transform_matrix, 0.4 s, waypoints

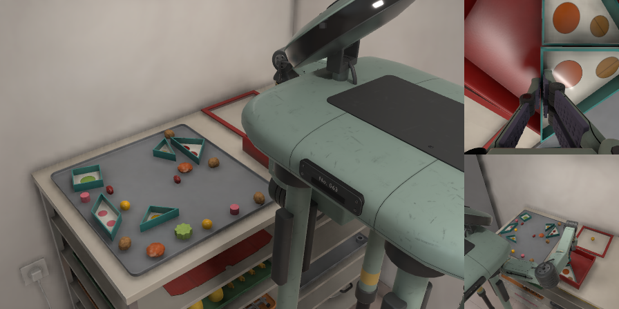R 594 -277 81, -1 1 -100, -69 72 2, 3. Base. Camera -371 615 868, 68 -49 -55, -59 -81 -1
matrix: -0.723 -0.691 -0.013 0.594 -0.691 0.722 0.014 -0.277 0.000 0.019 -1.000 0.081; gripper: 0.003
base: 0.000 0.000 0.000

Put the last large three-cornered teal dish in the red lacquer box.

matrix: -0.723 -0.691 -0.014 0.595 -0.691 0.722 0.015 -0.275 0.000 0.021 -1.000 0.070; gripper: 0.000
